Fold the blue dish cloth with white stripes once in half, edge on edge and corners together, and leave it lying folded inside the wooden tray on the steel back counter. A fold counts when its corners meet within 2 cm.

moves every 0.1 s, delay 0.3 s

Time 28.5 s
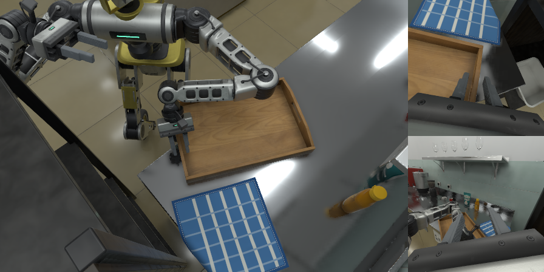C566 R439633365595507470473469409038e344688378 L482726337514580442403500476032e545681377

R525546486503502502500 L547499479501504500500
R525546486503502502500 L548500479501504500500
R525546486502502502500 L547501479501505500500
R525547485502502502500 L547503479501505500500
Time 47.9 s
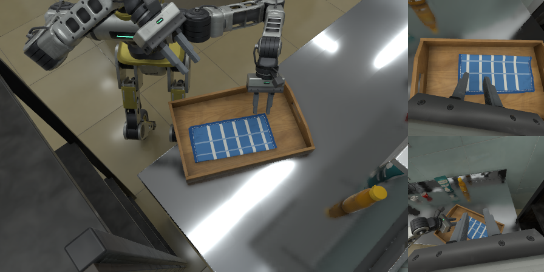C566 R494634354564556448437500422031e400644376 L549711367499584446400500501032e562690463

hold
R500500500 L491501493499499500508
L481501485499497500500
L471502476500495500500
L464502471500495500500
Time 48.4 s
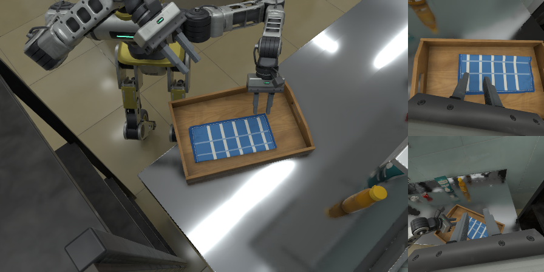C566 R494634354564556448437500422031e400644376 L548711366499584446400500500032e562690463

L460503469499495500500
L459503471499494500500
L457503474499494500500
L456503477498494500500
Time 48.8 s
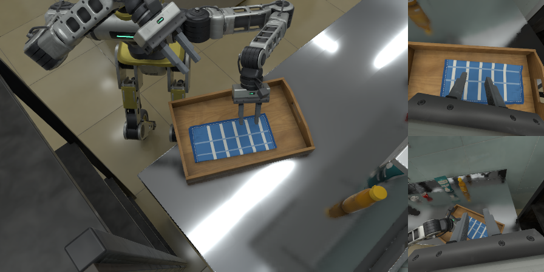C566 R494634354564556448437500422031e400644376 L535712356503584445400500494040e567685450

L454504481498494500500
L453505484498494500500
L451505488497495500500e477486437
L451505490497495500500e471486439
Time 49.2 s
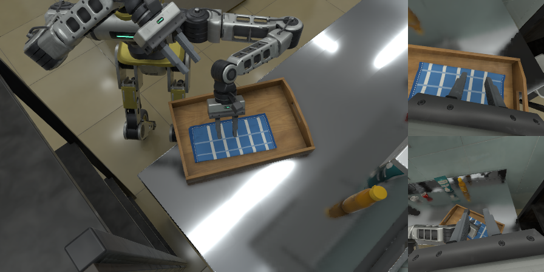C566 R494634354564556448437500422031e400644376 L517714345508583444401500485040e569678423

L451505491498496500500
L452507491499497500500
L461507493
L472505495
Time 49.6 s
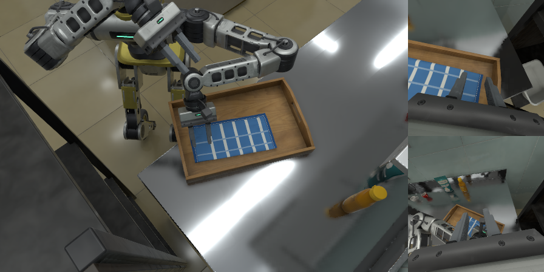C566 R494634354564556448437500422031e400644376 L496716340513580442402500478040e560673396

L485503498
hold
hold
hold
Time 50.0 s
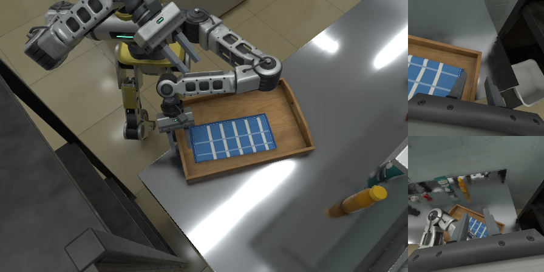C566 R494634354564556448437500422031e400644376 L481718337515580442403500476040e546672378

hold
L500506500
L500513500
L501521500
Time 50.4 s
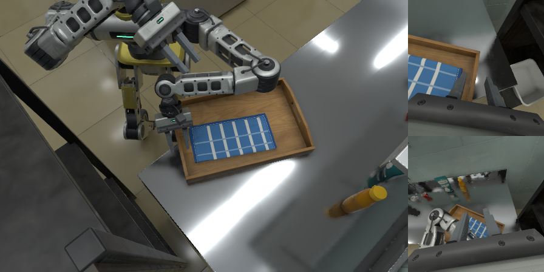C566 R494634354564556448437500422031e400644376 L481719337514580442403500476040e545672377

L501525500
L501522501
L500516501
L500508500
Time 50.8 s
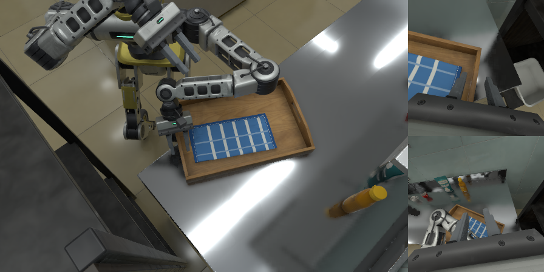C566 R494634354564556448437500422031e400644376 L481725337514580442403500476040e545675377

hold
hold
L500500500
L500500500500500500460
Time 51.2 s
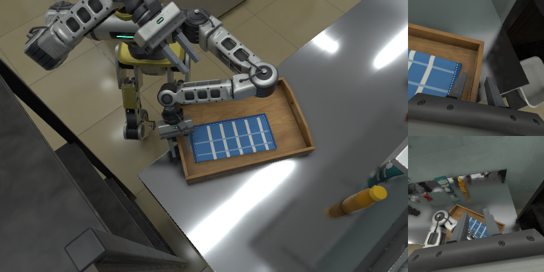C566 R494634354564556448437500422031e400644376 L481731337514580442403500476040e544679377

Le500496500
hold
hold
L501500500
L509500502500499500500
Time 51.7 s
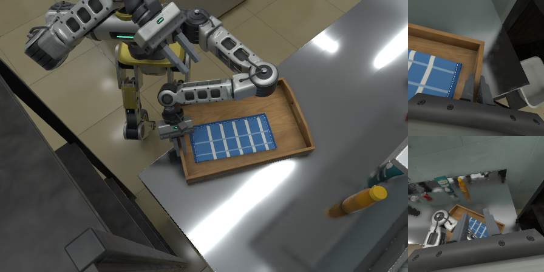C566 R494634354564556448437500422031e400644376 L481731337514580442403500476011e544678377

L521500504
L534500507500498500500
L541499509500497500500
L544499510500496500500
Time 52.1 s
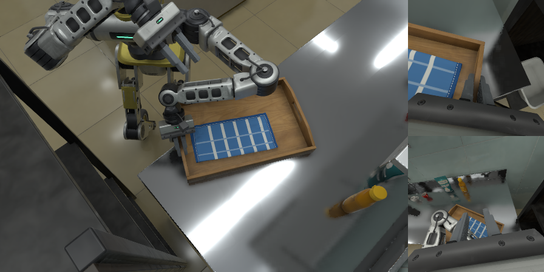C566 R493634354564556448437500422031e400645376 L483731337515580442403500475011e545678377

R500500500 L545499509500496500500
L545499509500496500500
L545499509501495500500
L545499509501495500500
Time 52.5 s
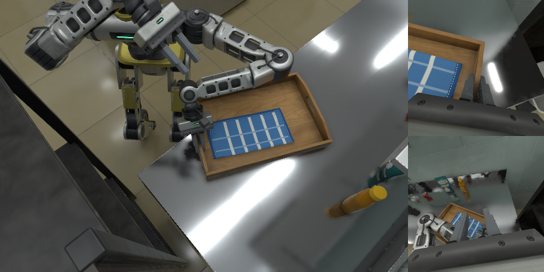C566 R494634354564556448437500422031e400645376 L500731341517580442404500472011e558679392

L544500509501495500500
L544500510500495500500
L545499510500494500500
L545499510500493500500
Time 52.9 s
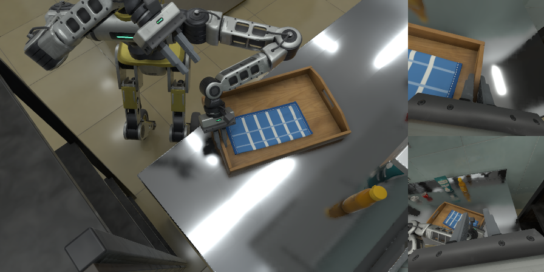C566 R494634354564556448437500422031e400645376 L519731344519580443405500468011e567680413

L544499510501493500500
L544499509501493500500e497504535
L544499509500493500500
L545499509500493500500
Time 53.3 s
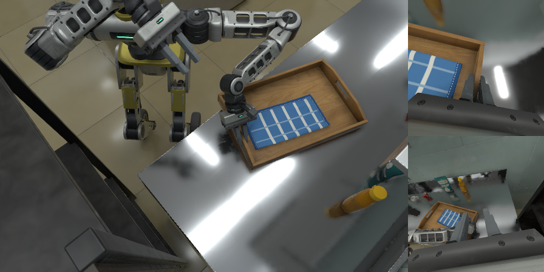C566 R494634354564556448437500422031e400645376 L537731348523580444408500462011e569681433

L544499510501493500500
L545499510501492500500
L543499510500492500500
L538499509501492500500e497502512
